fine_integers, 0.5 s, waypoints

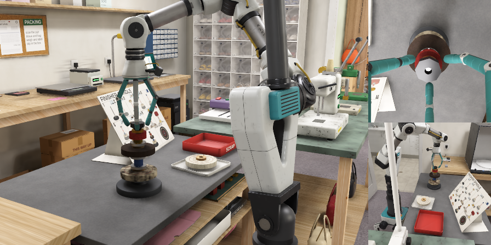R 464 53 225, 0 0 -100, 29 96 -1, 58, tips 0 -35 200, 31 17 199, -31 17 199. Base. Camera -404 931 519, 60 -77 -23, -79 -61 0
46370,5261,22461,-4679,-31034,76,5773,0,-3538,19968,3063,1737,19920,-3065,1732,19920,0,0,0

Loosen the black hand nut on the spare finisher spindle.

46441,5259,22469,-2932,-31298,10,2314,0,-1324,19517,735,384,19377,-725,437,19358,0,-5,0
